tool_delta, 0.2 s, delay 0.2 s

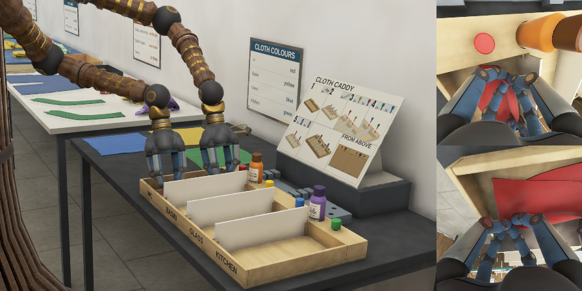R -124 646 1692, 18 92 -34, 89 -30 -34, 0, tips 0 -8 176, 21 0 179, -1 10 176, -21 -1 179. L 42 646 1784, 19 92 -33, 89 -30 -34, 0, tips 0 7 176, 21 0 180, 0 -13 178, -21 0 179. Base. Camera 1521, 1 29 96, 100 -3 0

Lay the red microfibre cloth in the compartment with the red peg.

R498502510497498500500t500515489i499500500m501475482r501500500 L498502509497497500500t500490494i499500500m500515491r501500499 B500500500
